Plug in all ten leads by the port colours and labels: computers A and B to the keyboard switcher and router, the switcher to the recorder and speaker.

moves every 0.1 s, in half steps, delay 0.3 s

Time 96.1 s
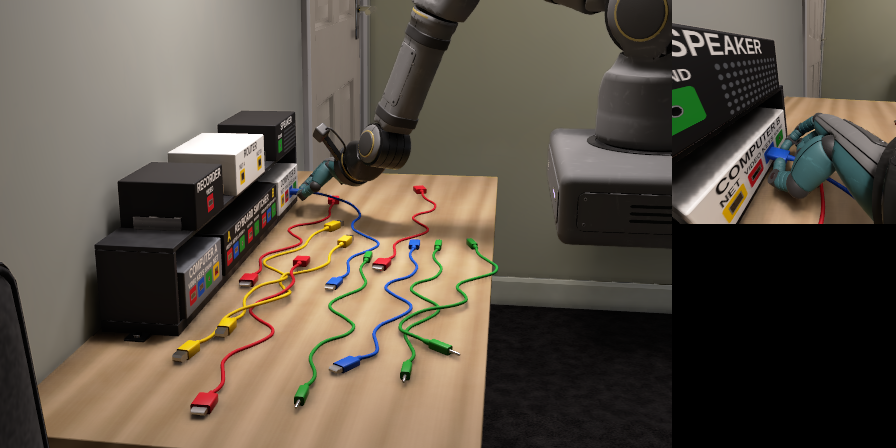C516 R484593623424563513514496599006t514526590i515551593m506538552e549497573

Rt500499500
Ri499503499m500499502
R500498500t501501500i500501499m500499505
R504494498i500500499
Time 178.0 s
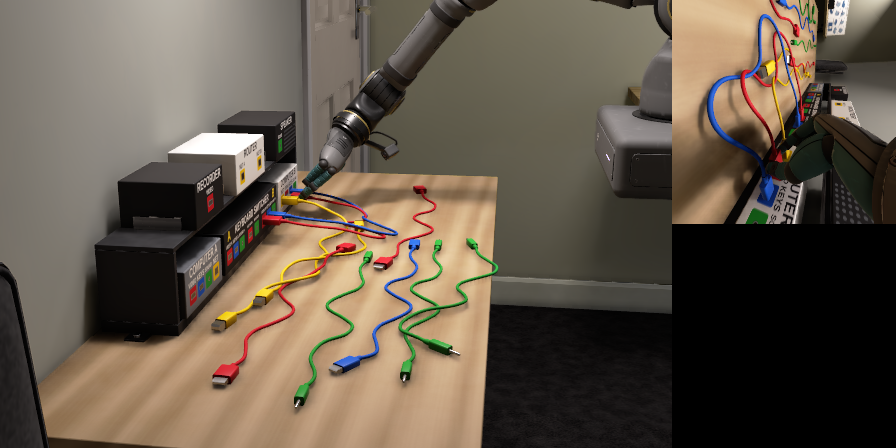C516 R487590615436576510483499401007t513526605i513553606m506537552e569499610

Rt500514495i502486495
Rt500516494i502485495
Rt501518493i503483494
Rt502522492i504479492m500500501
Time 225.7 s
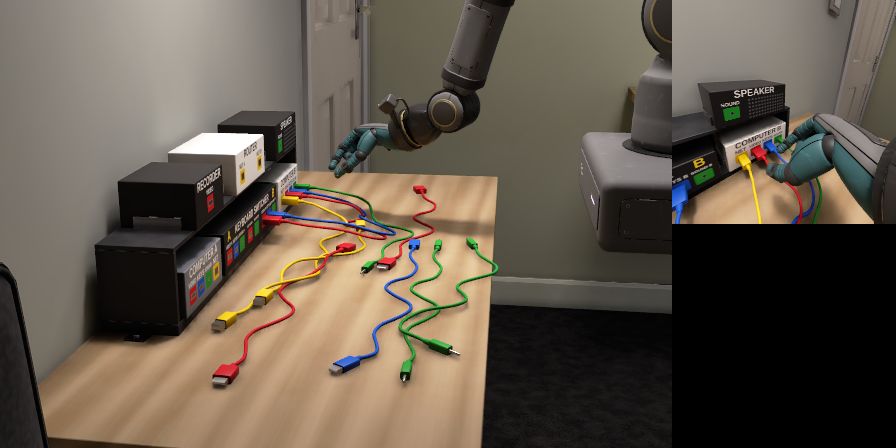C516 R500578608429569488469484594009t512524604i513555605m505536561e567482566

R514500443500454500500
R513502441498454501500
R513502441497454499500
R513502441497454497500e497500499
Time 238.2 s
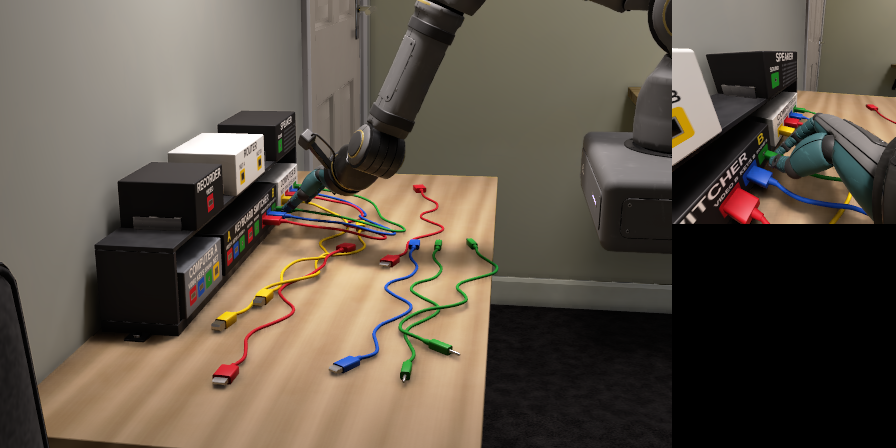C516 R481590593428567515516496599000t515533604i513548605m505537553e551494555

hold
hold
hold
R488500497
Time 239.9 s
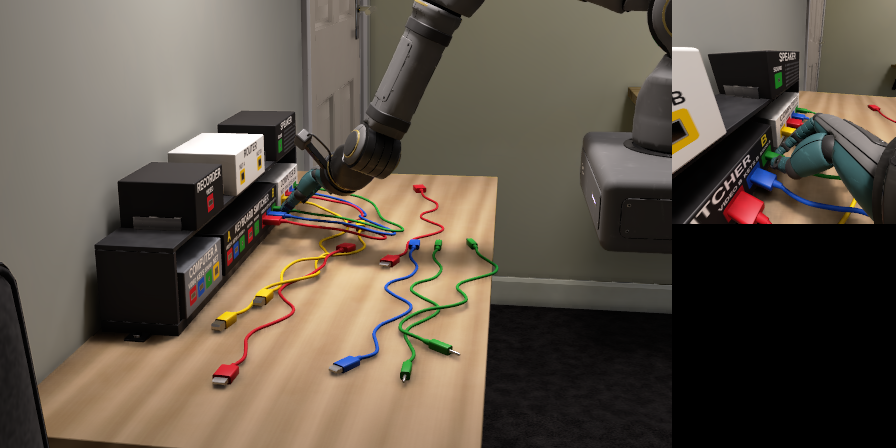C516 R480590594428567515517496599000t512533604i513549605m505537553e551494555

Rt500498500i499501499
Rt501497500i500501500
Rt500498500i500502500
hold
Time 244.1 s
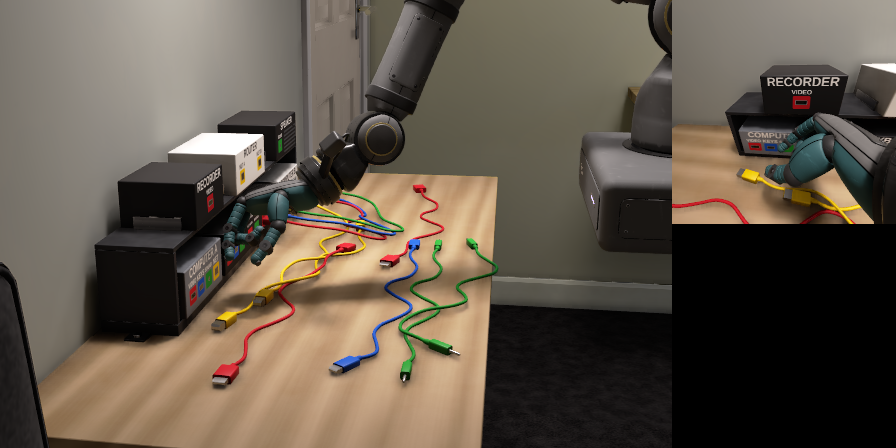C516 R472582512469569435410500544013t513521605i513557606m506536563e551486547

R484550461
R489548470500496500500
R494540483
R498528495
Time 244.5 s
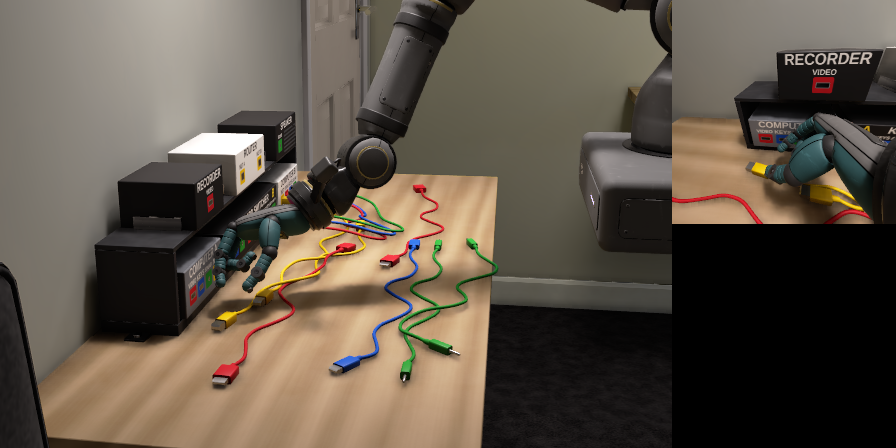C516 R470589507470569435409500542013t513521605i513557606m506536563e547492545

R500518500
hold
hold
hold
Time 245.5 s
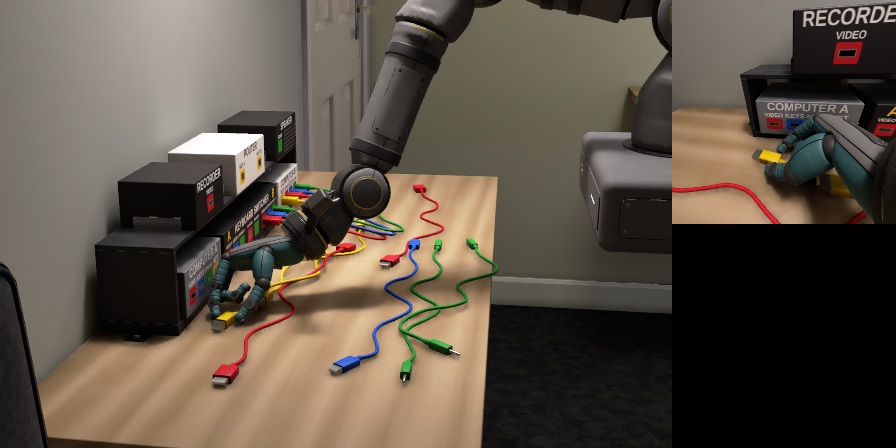C516 R468597503471569434408500540008t514524605i513554606m506536563e544501543

Rt500509497i502490497m500500499
R503502501t501516494i503484493m500500497
R503496501t501520492i503480491
R502486499m500500497
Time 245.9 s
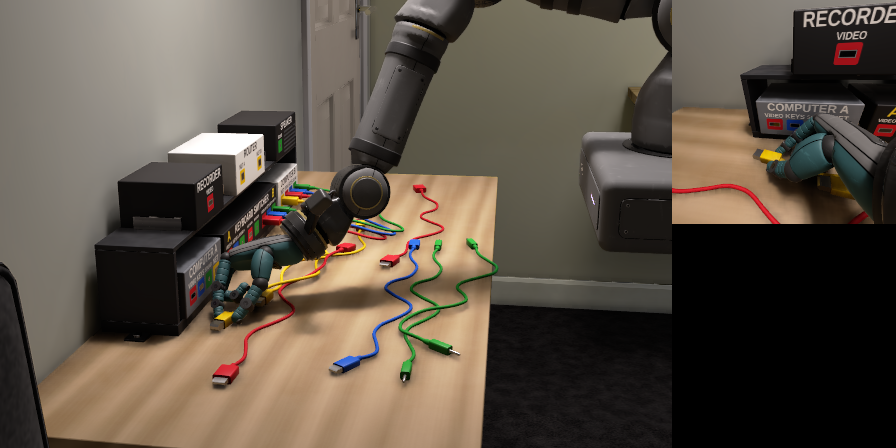C516 R468597502471569434408499540004t514527605i513551606m506536563e543500543

R503466497t501517494i501483493m500500497
R506450489t503510497i497489495
R514442463t505508498i496490496m500500497
R525444434500502500500t506508498i500490497
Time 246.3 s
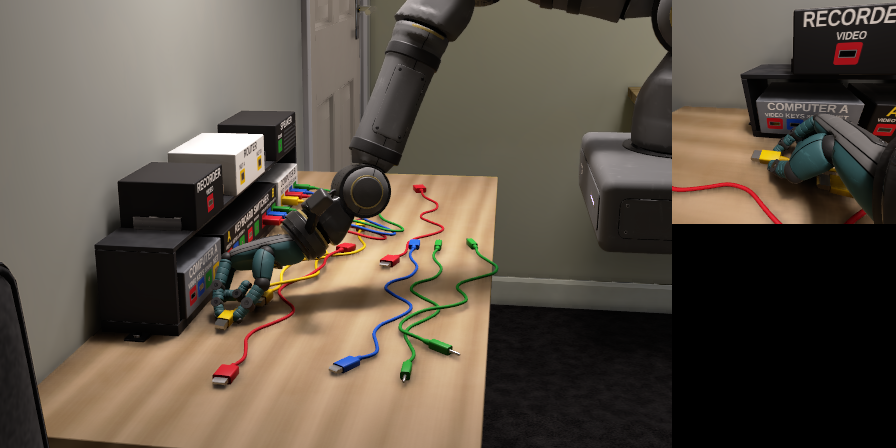C516 R468597502471569434408500540002t512529604i519549606m506536560e544500543

R537458407m500500497
R543472391500504500500t502510497i502491497
R546480385498504501500
R547482382498504501500t500510497i501491497m500501498
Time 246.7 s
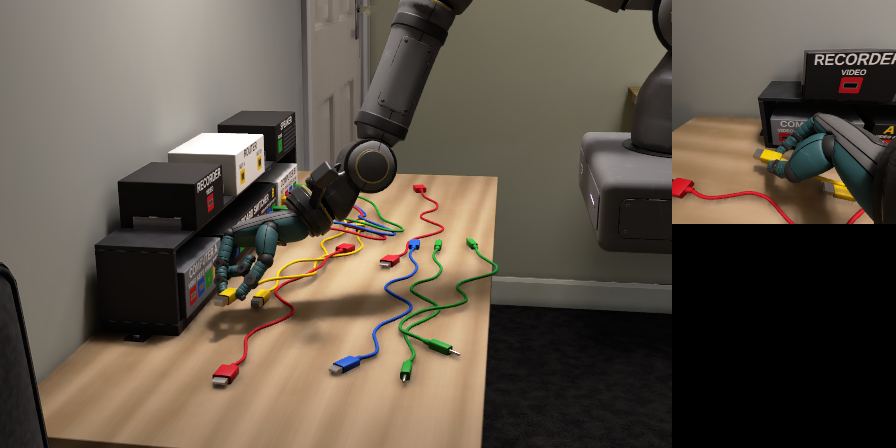C516 R470587497471569434409500540003t514527604i513550606m506536556e545491539

R547482382500504500500
R547482382500504500500
R547480382500504500500
R544482388500506500500
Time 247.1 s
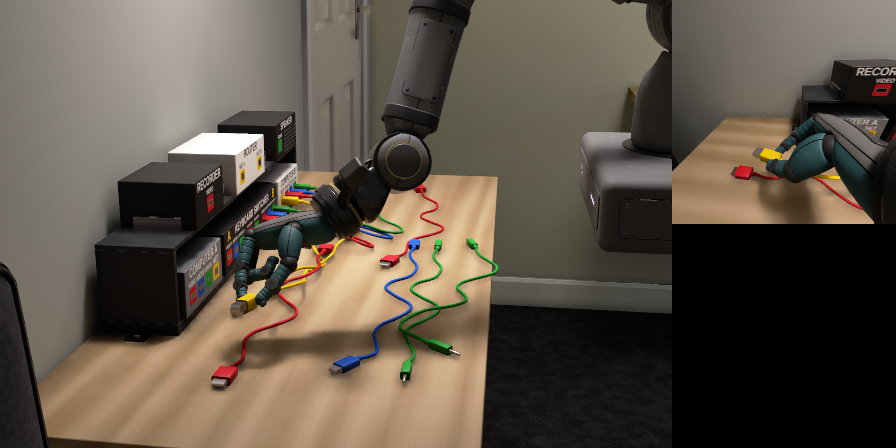C516 R478583476469569435410500543003t515527604i514550606m506537554e546485524

R532484415500518500500
R520488452498530501500
R504494498498540501500
R490498531499544503500
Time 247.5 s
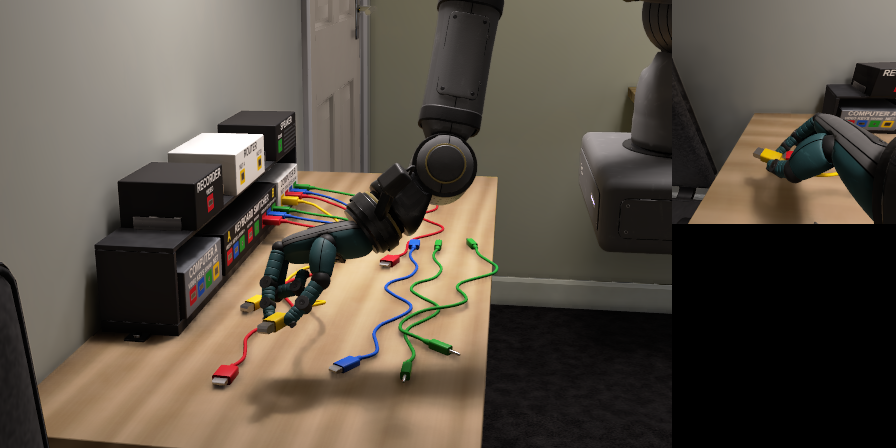C516 R487580455467569436411500545004t515528604i513550606m506537553e549483509

R480500553501546502500
R479502560501546502500t501511497i502488496
R477502561501544502500t500509498i501490497
R476502559501544502500
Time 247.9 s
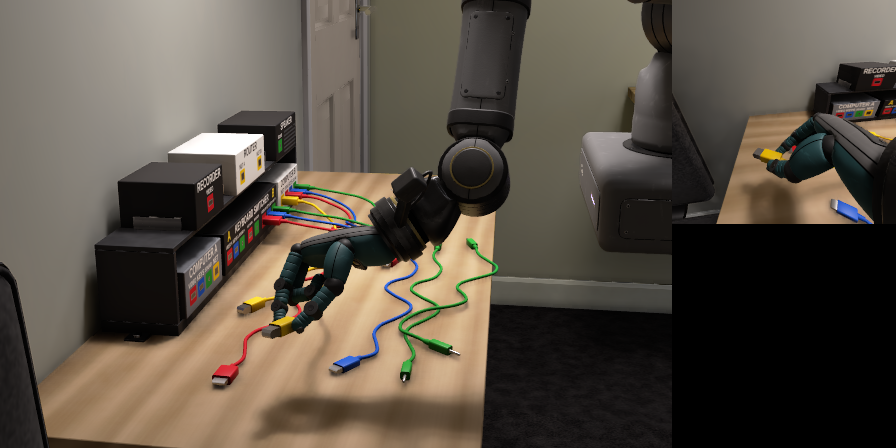C516 R488578451453568444423500563004t514528604i513550606m506537553e551484501

R476502559501544502500
R479502560501544502500i502490497
R481502566504544505500
R487504572509544505500
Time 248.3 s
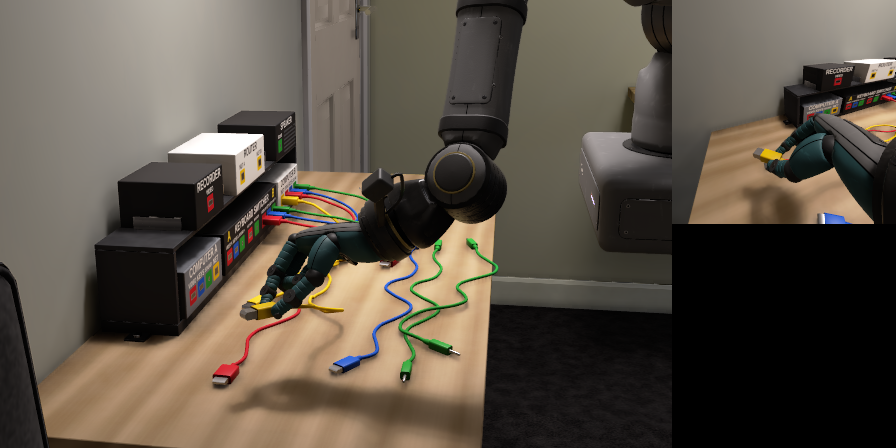C516 R484579460440568457441498580004t514528605i513550606m506537553e551486500

R496506579519540507500
R508510586523536507500
R516512598522536505500
R522514611517536503500
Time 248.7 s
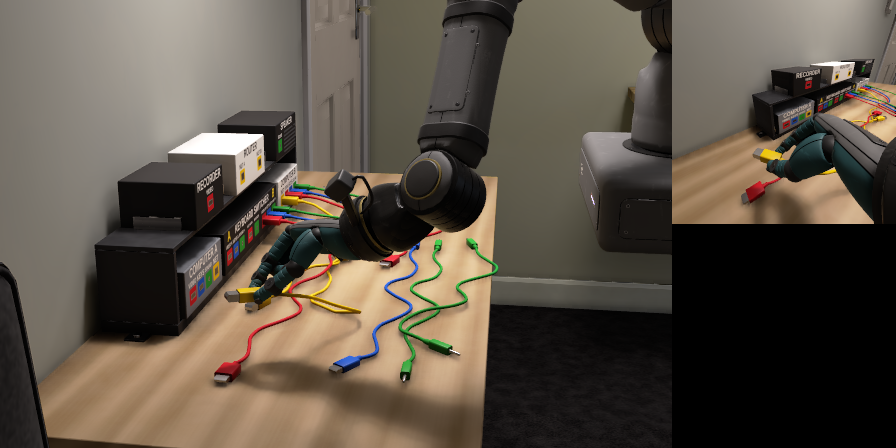C516 R480579472430567477465496594004t514527605i514550606m506537553e549489500

R523514619505538502500
R522514622494538501500
R514516614483536501500
R501518603477530502500
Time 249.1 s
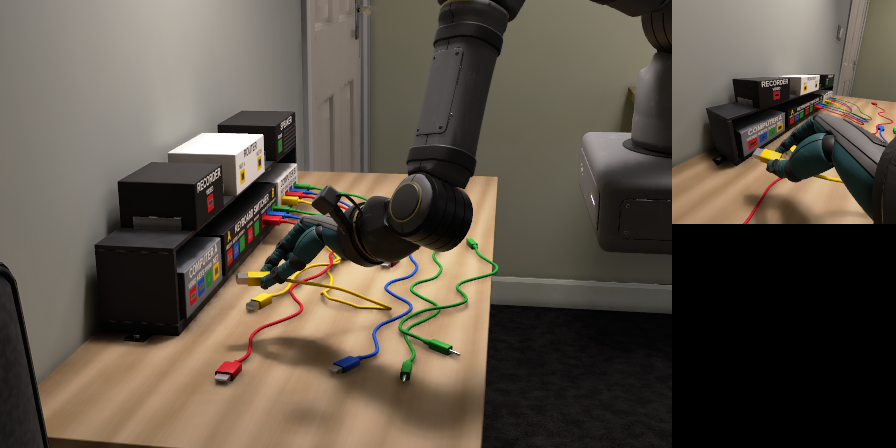C516 R481581489425566502488483598004t514527605i514550606m506537553e547493500

R476522579479522503500
R456524553486514502500
R448524530
R453520517t501511496i501489496
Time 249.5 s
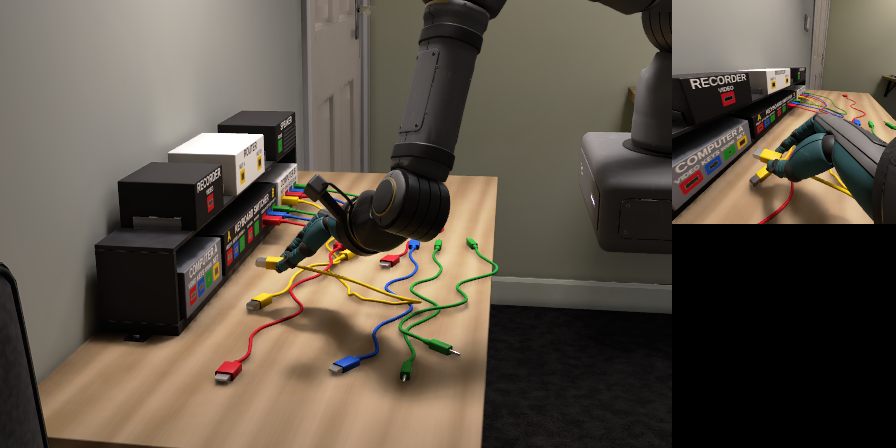C516 R484584511427566517511488599004t514527605i514550606m506537553e545492509

R465512509t501513496i501487496
R476508506t501510497i501490497
Rt501509497
hold
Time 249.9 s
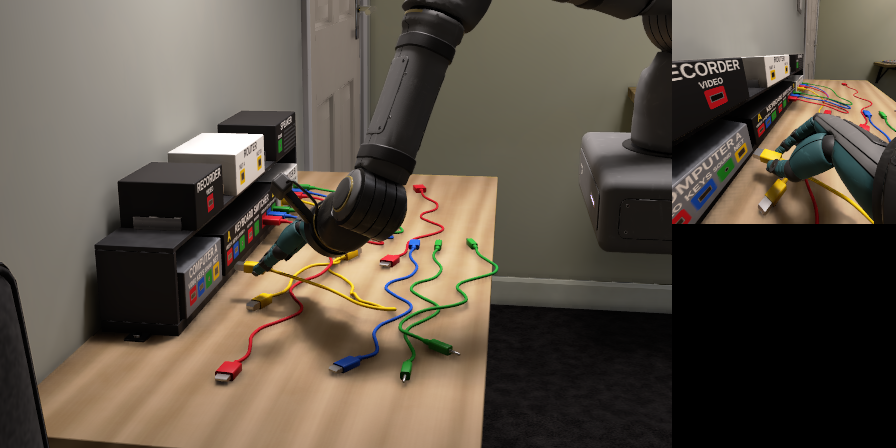C516 R477589520427566517520496598004t514527605i514550606m506537553e543497513

hold
R498498501498498501500
R494500501
R492500501500498500500
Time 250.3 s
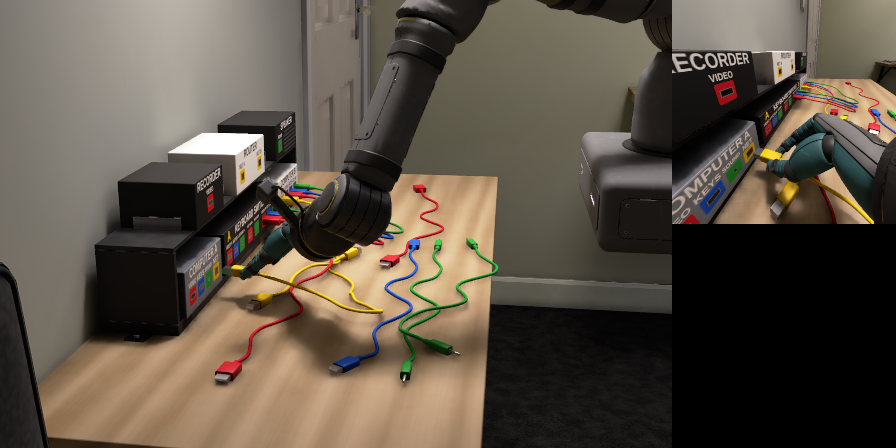C516 R473590521427566517519496598004t514528605i513550606m506537553e542499513

R492500501
R492500501501498497500
R493500503
R493500503
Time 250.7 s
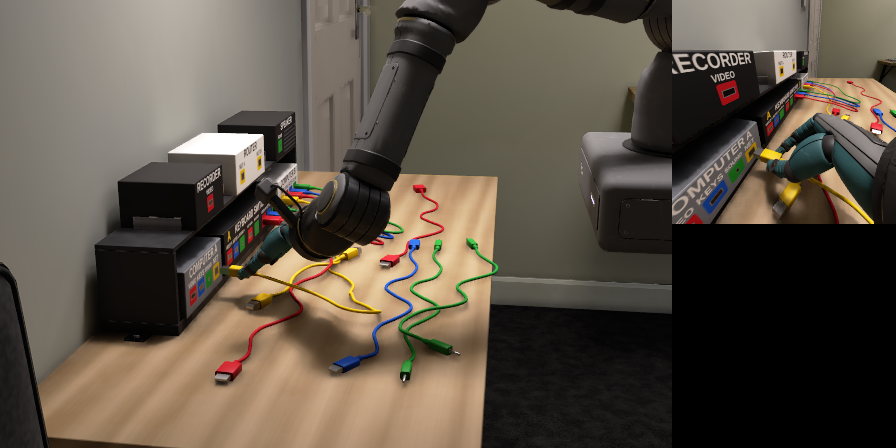C516 R472590521427566516519496598004t515528604i513550606m506537553e542499513

R493500503
R495498502
R495498502
R495498502t499510497i502489496
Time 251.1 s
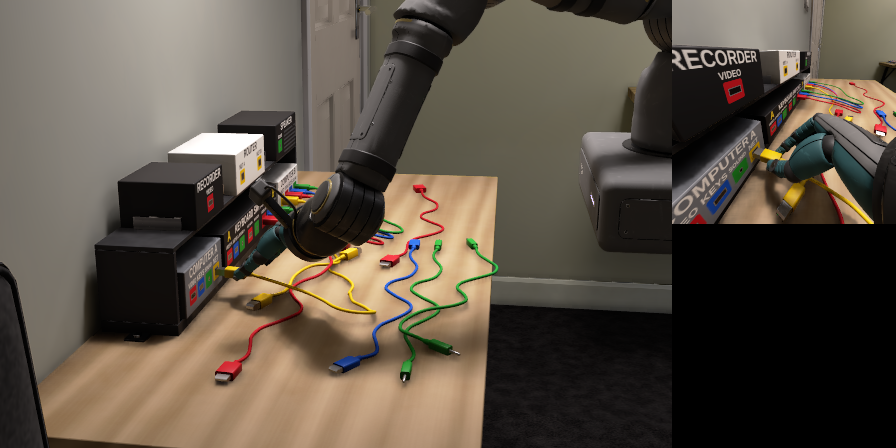C516 R471590521428567516518496598004t515528604i513550606m506537553e542500513

R493500503t499512496i502487495
Rt501514496i503485494
Rt502515495i503483493
Rt502517494i503482493
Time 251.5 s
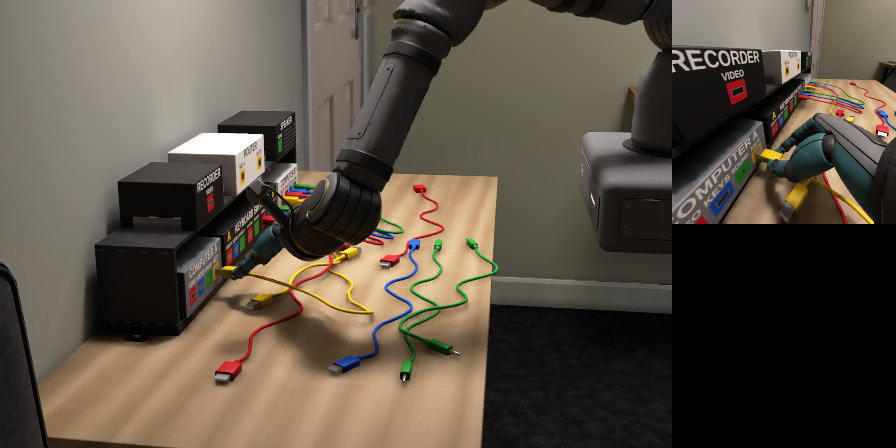C516 R470590521428567516518496598004t514528604i513550606m506537553e542500513

Rt502519493i503480492
hold
Rt503523491i504477489
R491498500t504530485i503468481
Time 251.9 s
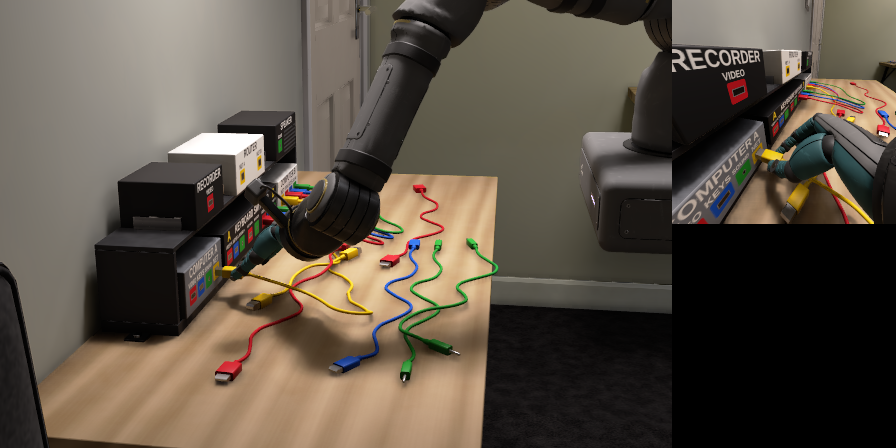C516 R470590521428567516518496598003t513528604i513549606m506537553e541501513

R489498500t504531484i503466479
R489498500t505532483
R487498501
R486498502
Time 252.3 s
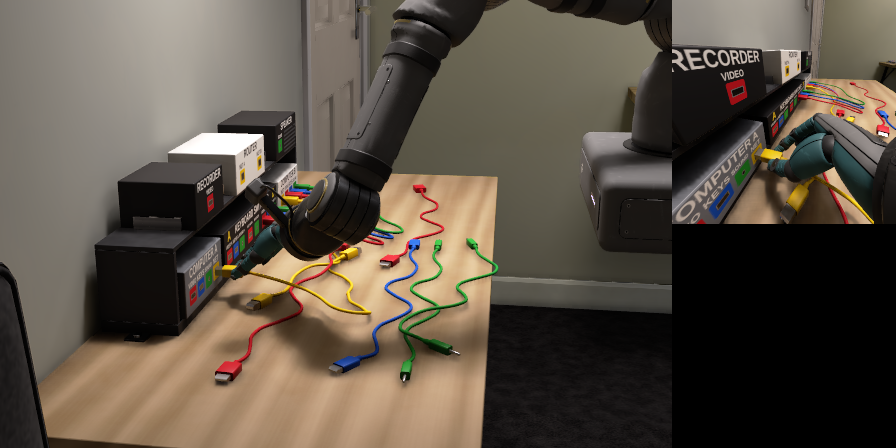C516 R470590522428567516518496598002t514529604i516550606m506537553e541501513

R486498502
R487498501
R485500500
R483500501
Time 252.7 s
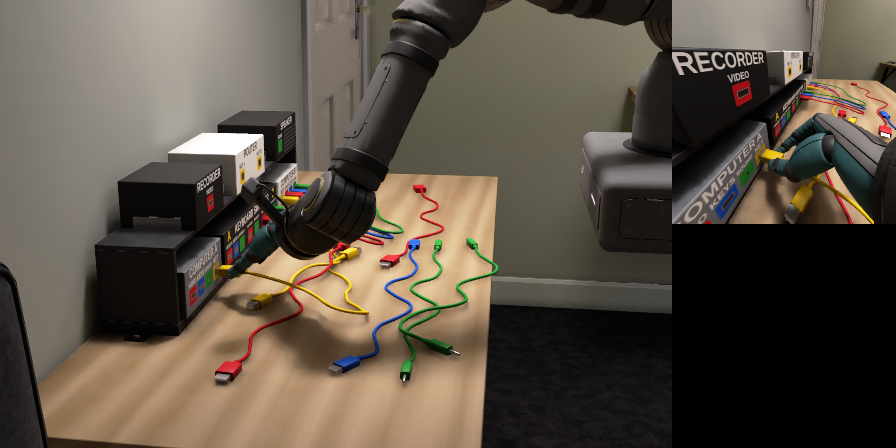C516 R469590521428567516518496598002t513529604i513549606m506537553e541501513

R481500502
R479500503
R477502502t504532483
R477500502
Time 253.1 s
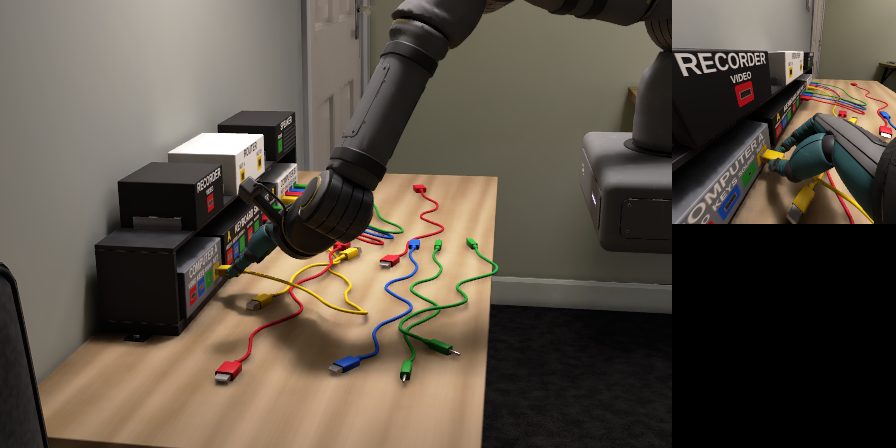C516 R468590521428567516518496598002t513529604i513550606m506537553e541501513

R475500503
hold
hold
hold
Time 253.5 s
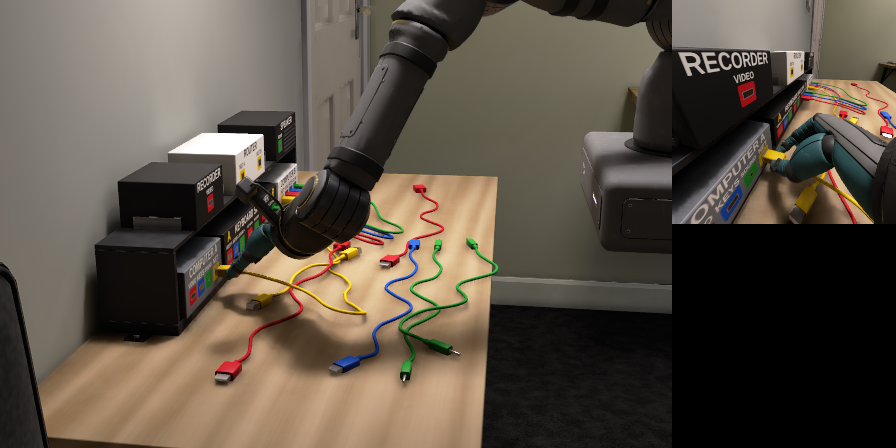C516 R468590521428568517518496598001t511530604i513550606m506537553e541502513

R487500501t505524489i506473487
R492500501t502509497i502490497
Rt500499500i500501500
Rt500499500i500501500
Rt500498500i500501500
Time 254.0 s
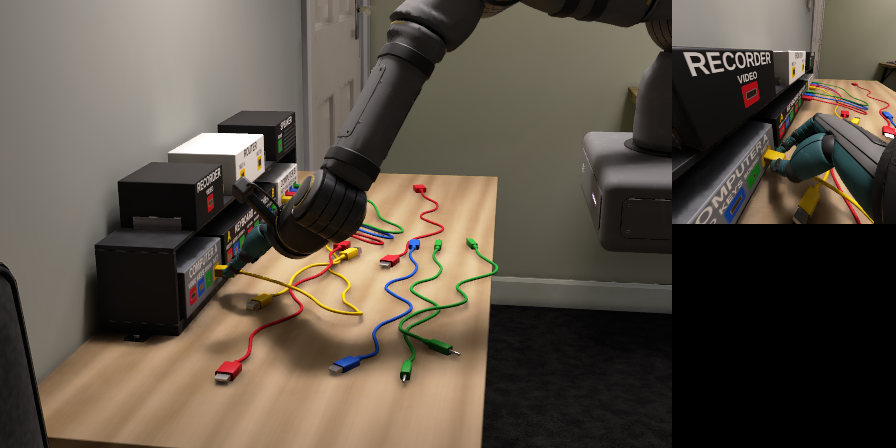C516 R467590522428568517519496598001t511530604i513551606m506537553e541502513

Rt500498500i500501499
Rt500496500i500503499
hold
hold
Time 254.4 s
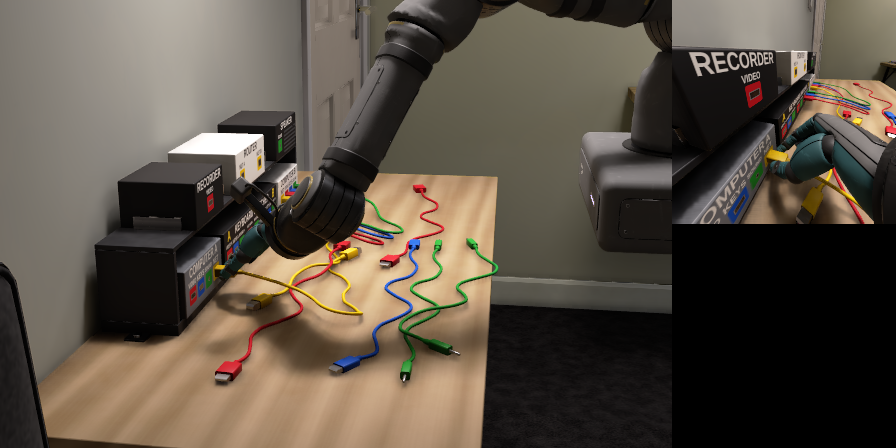C516 R466590522428567516518496598004t510529604i513554606m506537553e541502513

R505494502t501499500i500499500m500499504
R511486500t502497500i500501500m500499506
R522470499t502497501m500499506
R531458497500496500500i500501500m500500502
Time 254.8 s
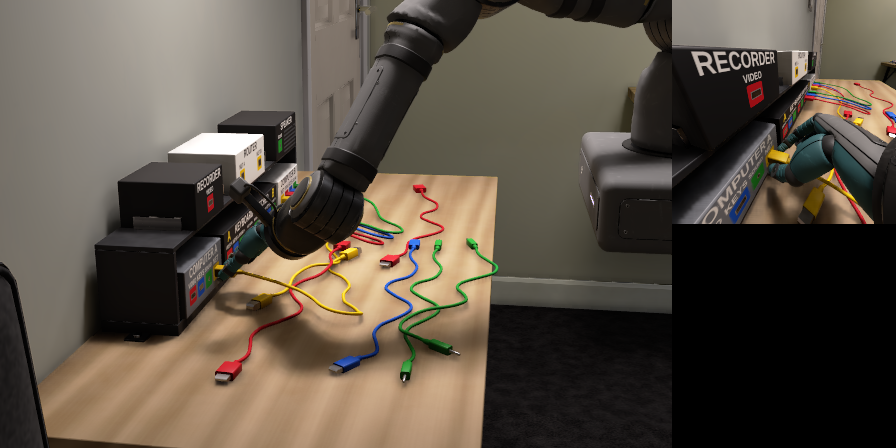C516 R465590522428567516518496598010t510525604i513556605m506537553e541503513

R541448499501488502500m500500502
R546448504499476503500
R541462512499466503500
R530480517499460503500m500500502
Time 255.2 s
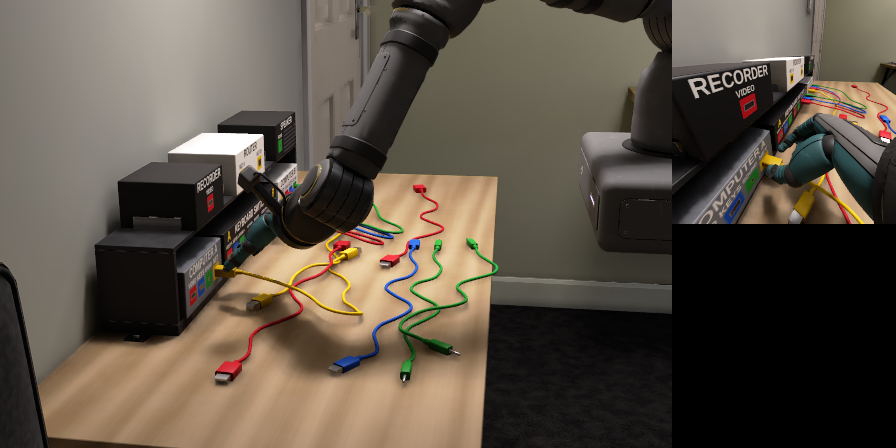C516 R469586521427567515517496598012t512522604i513557605m506536559e542497514

R519494518499456503500
R514500520497456503500
R514502520497456503500m499501501
R514502520496456502500m499501501
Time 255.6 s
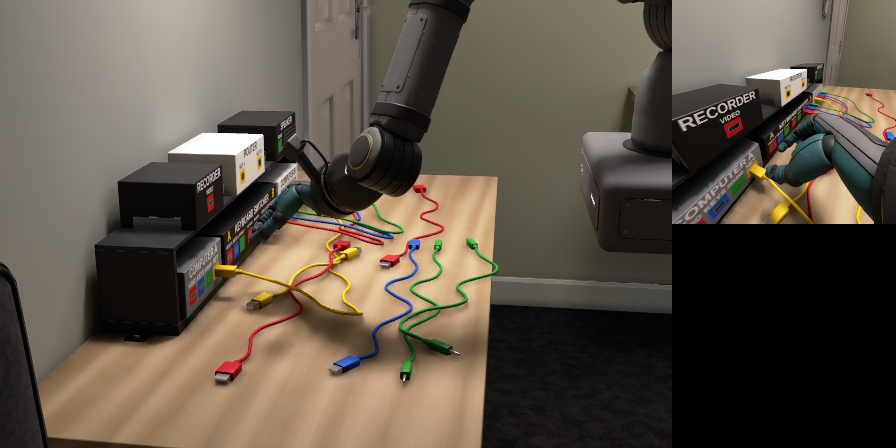C516 R476578522425566501498496600013t512522605i513557605m506536560e547484517

R513502518496454502500
R513500518496454502500m500500501
R513502518497454503500
R513500518497454503500
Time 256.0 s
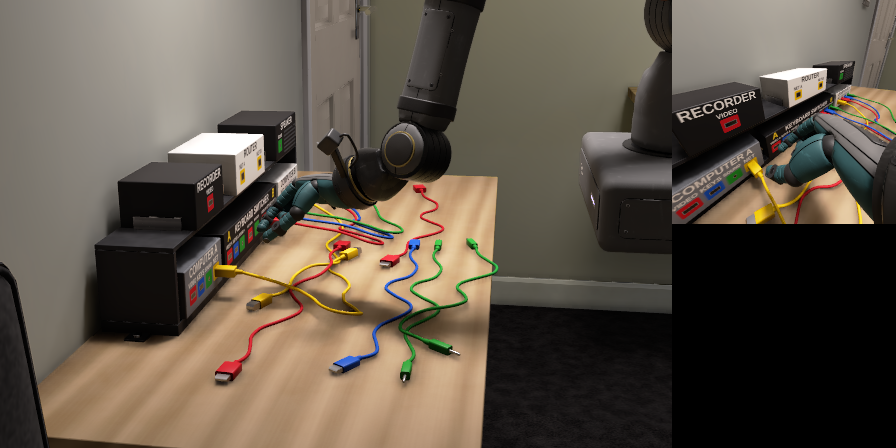C516 R478579525426564479471497596013t512522605i513557605m505536562e549479522

R510500517496454502500
R510500517496454502500
R510500517496454502500
R512502517496454502500
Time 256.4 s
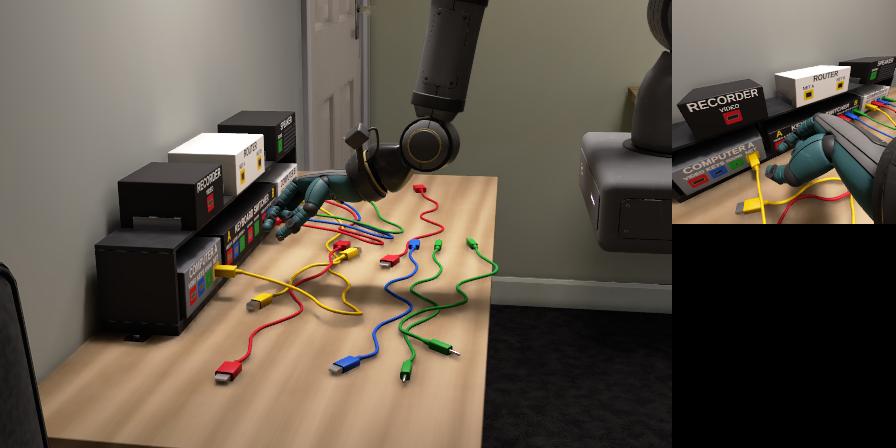C516 R481579527434562458445498583013t512522605i513557605m505536562e551478531

R511508515496458502500
R508516514498464501500
R506518508497476499500
R503518503
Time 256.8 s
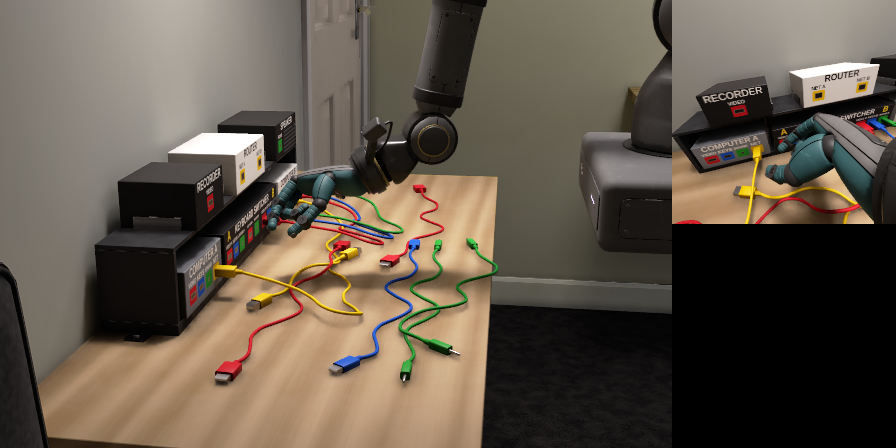C516 R483579530448561440424499565013t512522605i513557605m505536562e553479541

R500510500500496500500
R500504500
hold
hold
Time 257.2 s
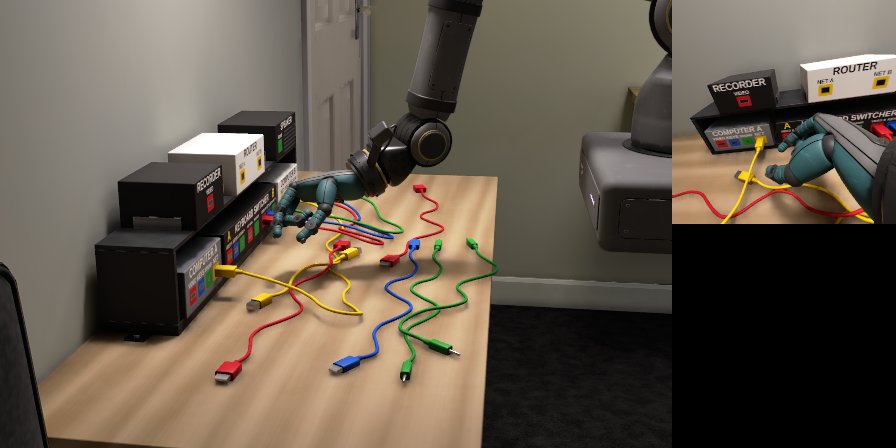C516 R485582531459560431414500551013t512522605i513557605m505536562e553482547

R500484500
R500470500
R500472500
hold
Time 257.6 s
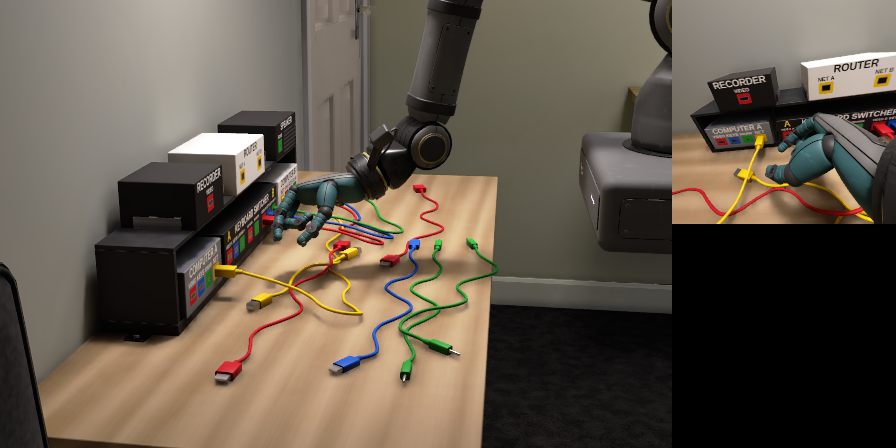C516 R485582531459560431414500551013t512522605i513557605m505536562e552483547

hold
hold
B499501500
B492506500
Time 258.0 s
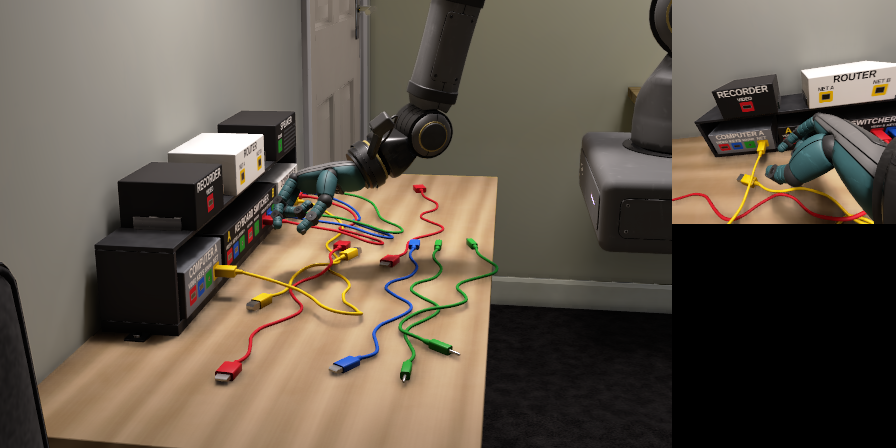C516 R485579531459560431414500551013t512522605i513557605m505536562e554480546

R500498500 B481513500
B473519500
B475519500
B486511500
hold
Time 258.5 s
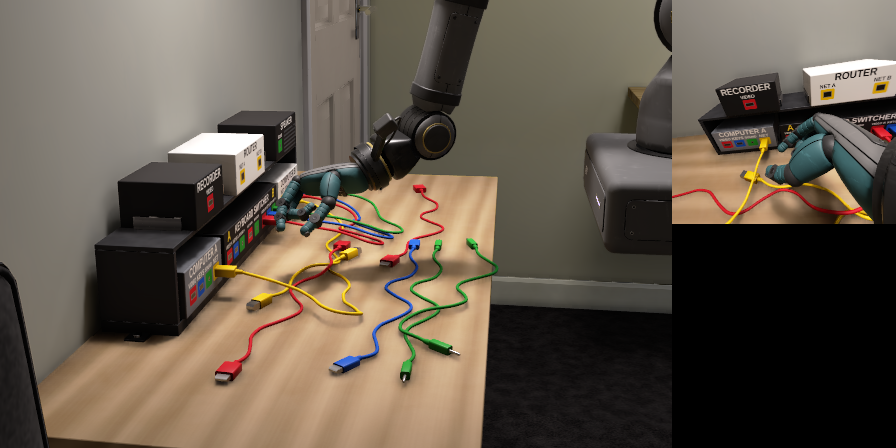C516 R487579528460560431414500551013t512522605i513557605m505536562e557480544

hold
hold
hold
hold
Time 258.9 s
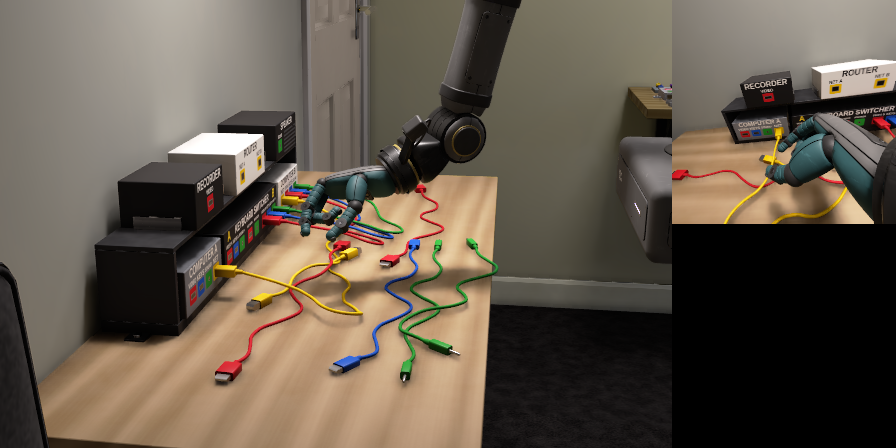C516 R494578521459560431414500551013t512522605i513557605m505536562e563479537

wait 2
Rt501498500i500503500
Rt500489502i499512502
Rt500478501i500522501
Rt500472499i500524499
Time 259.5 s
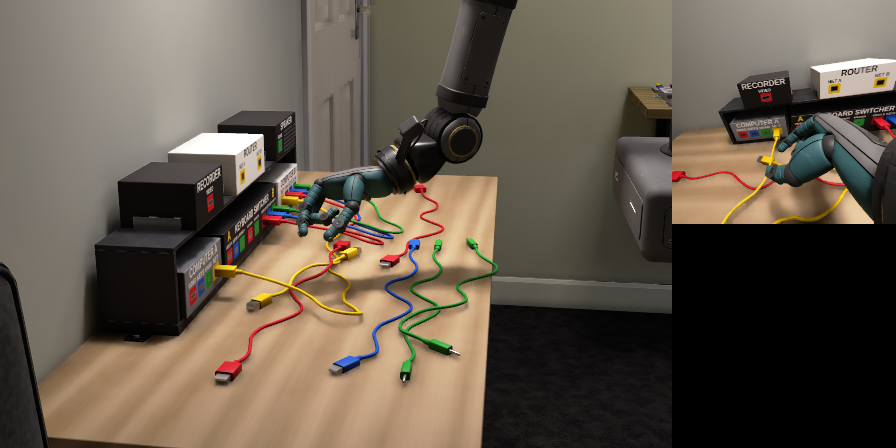C516 R493578522459560431414500551013t512522605i513557605m505536562e563479538

Rt501478497i501520497
hold
hold
hold
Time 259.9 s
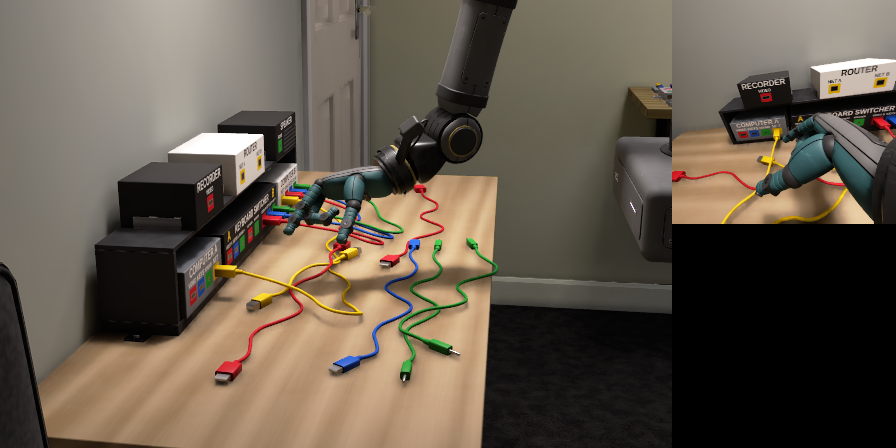C516 R493578522459560431414500551048t512499605i512581606m505536562e563479538

hold
R503500492500502500500t500502501i500497501
R508500479502504499500t500507501i500492498
R517502455504506498500t500510497i500488492
R525502434505508496500t500511494i500489489
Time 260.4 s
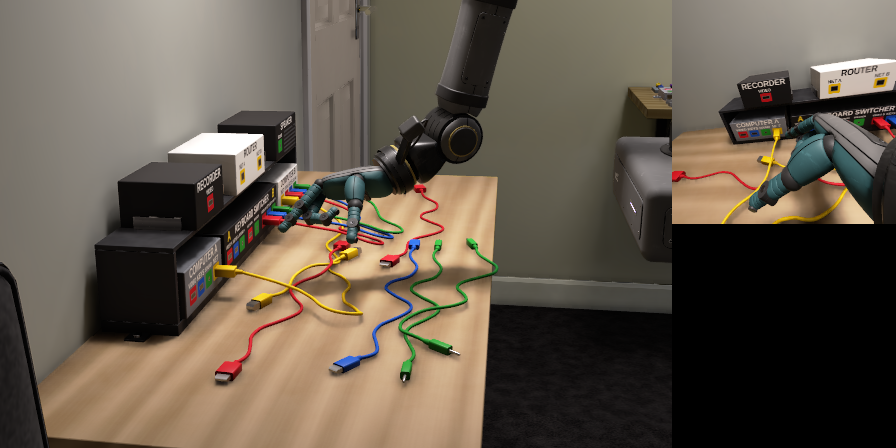C516 R493578522459560431414500551059t513490603i513587605m505536562e563479537

R534504414505512496500i500490488
R539504401506514495500i500490493
R543506395506516495500t497498492i501490496
R542506393506516495500t499497490i501491499
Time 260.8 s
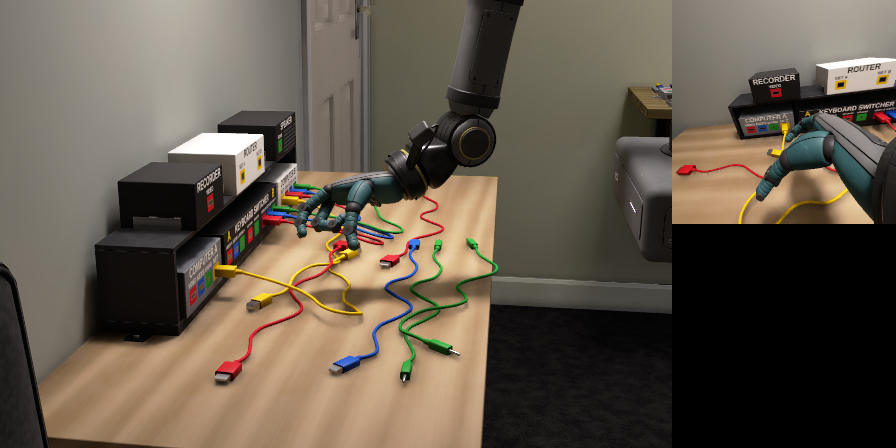C516 R497579513457562434416500554038t514503603i513572597m505536562e562478533

R543506395506516495500t499500488i501495500
R541508400508514494500t499506492
R534514419506512495500t500510495i500499500
R525522443505510496500t501510497
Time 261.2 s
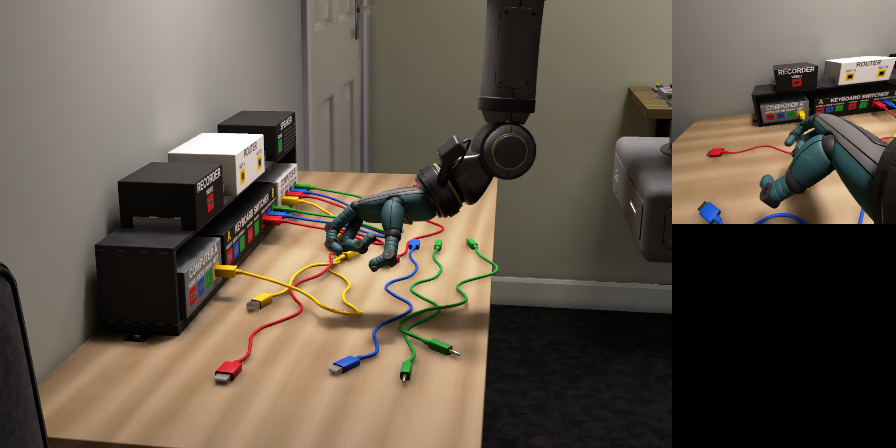C516 R504580494453566441422500562029t514507597i514561591m505536562e561475521

R513522470t500504499i500498499
R506518489t500504498i501492497m500500498
Rt500501500i500501500m500501500
Rt500502500i500501501m500500501
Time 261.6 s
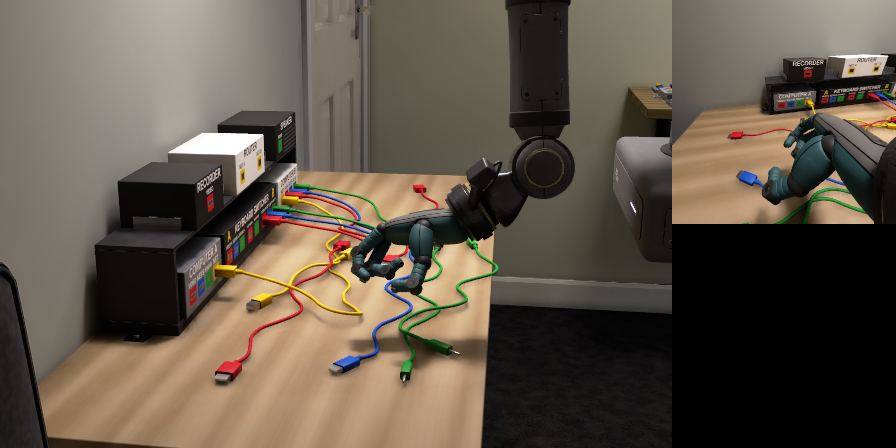C516 R509582481451569447426499567020t513515591i514559592m505536562e560477509

Ri499504502m500500501
hold
Ri500501500
hold
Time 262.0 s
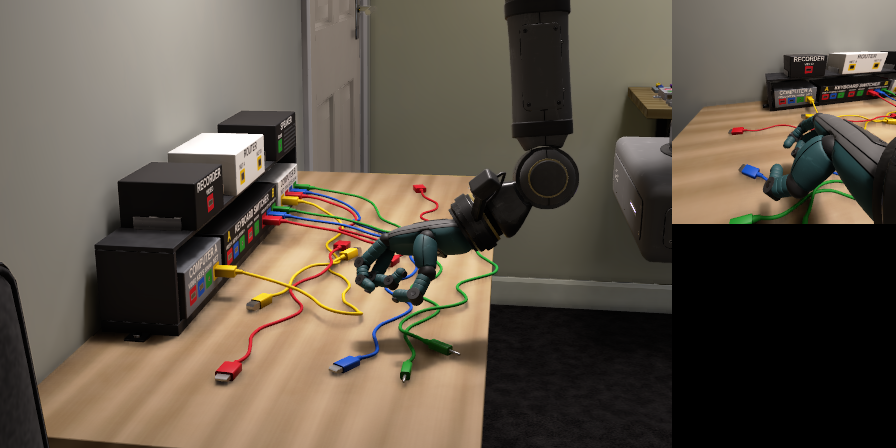C516 R510585480451570448427500568016t514519591i514558592m505537563e559479507

R500500500
hold
R496506495
R489514490
R478528479
R468538468
R464546464
R465550466
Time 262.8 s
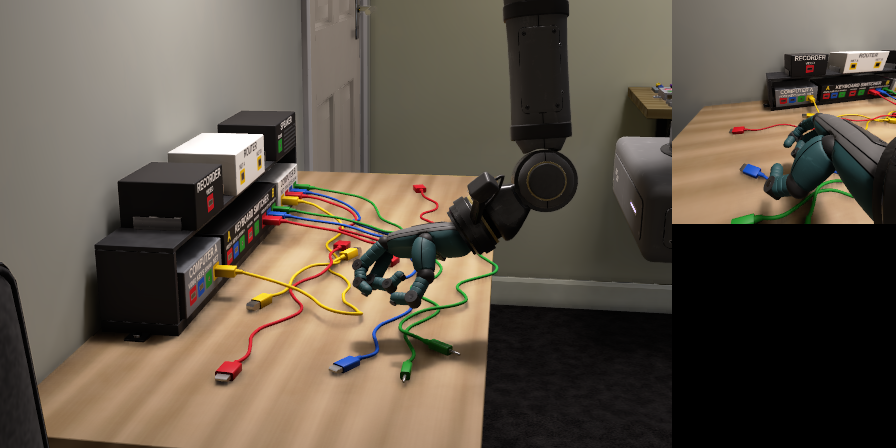C516 R509586479451570448427500568016t514519591i514559591m505537562e558480507

R476548476499502498500
R485542487
R496530495
R500518500
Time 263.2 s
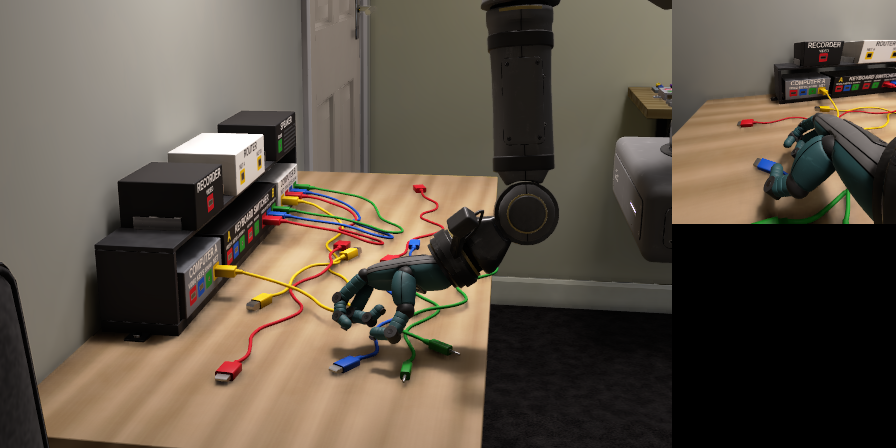C516 R503594472451570448427500568016t514519591i514559591m505537562e554489503

R501508502
hold
R501504502500500500500t500501500
hold
